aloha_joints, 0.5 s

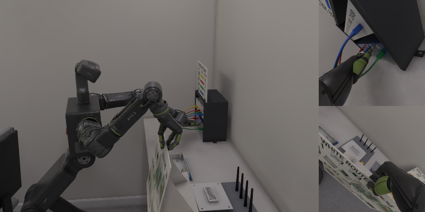R joints 159 77 -114 66 90 -115 -13, 321 -591 374, -27 1 -96, 96 0 -27, 0, tips 15 37 124, 21 49 125, 3 47 123, -11 45 120, -28 48 109. L joints 92 14 -118 57 53 -81 110, 678 233 43, 16 23 -96, -55 -79 -28, 25, tips 56 -104 74, 23 -134 107, 4 -153 102, -18 -145 98, -40 -123 85. Torso joints 347. Base. Camera 71 -1679 905, 20 93 -32, 98 -21 -2
[1.601, 0.242, -2.052, 0.998, 0.931, -1.409, 1.921, 0.26, 0.056, -0.104, 0.074, 0.023, -0.134, 0.107, 0.004, -0.153, 0.102, -0.018, -0.145, 0.098, -0.040, -0.123, 0.085, 2.772, 1.344, -1.984, 1.152, 1.568, -2.008, -0.225, 0.00, 0.015, 0.037, 0.124, 0.021, 0.049, 0.125, 0.003, 0.047, 0.123, -0.011, 0.045, 0.120, -0.028, 0.048, 0.109, 0.347, 0.000, 0.000, 0.000]

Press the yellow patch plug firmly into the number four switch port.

[1.589, 0.223, -2.047, 0.945, 0.931, -1.385, 1.890, 0.27, 0.056, -0.103, 0.074, 0.034, -0.136, 0.105, 0.004, -0.152, 0.103, -0.018, -0.145, 0.098, -0.040, -0.122, 0.086, 2.767, 1.338, -1.985, 1.146, 1.571, -2.005, -0.226, 0.00, 0.014, 0.066, 0.110, 0.019, 0.032, 0.117, 0.004, 0.046, 0.123, -0.011, 0.042, 0.118, -0.028, 0.048, 0.109, 0.347, 0.000, 0.000, 0.000]
